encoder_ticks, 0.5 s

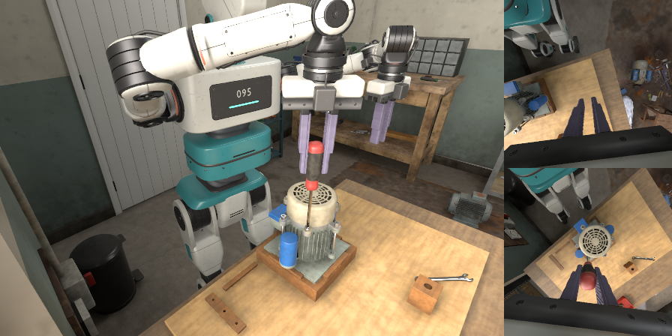R joints 117 16 -92 74 -66 102 -81, 480 -60 332, 0 0 -100, 61 79 0, 28. L joints 112 62 -90 111 107 -105 52, 396 293 269, 0 0 -100, -1 100 0, 18. Torso joints 389. Base. Camera 806 -425 597, -72 49 -49, 57 82 -2
3377,2224,1005,2890,1294,3212,1121,28,3328,2754,1027,3311,3270,856,2638,18,389,0,0,2048

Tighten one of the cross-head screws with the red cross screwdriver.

3342,2231,1049,2905,1254,3231,771,0,3327,2754,1027,3310,3270,856,2638,18,389,0,0,2048
